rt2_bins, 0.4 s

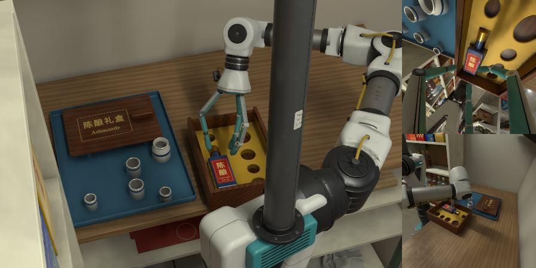R 401 -159 116, -41 37 -83, -53 -84 -12, 56, tips 0 -41 199, 27 16 198, -27 15 198. Base. Camera -424 403 1223, 59 -35 -73, -51 -86 0

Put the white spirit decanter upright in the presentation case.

0 146 142 134 129 101 77 165 128 125 130 140 135 131 116 135 131 128 128 128
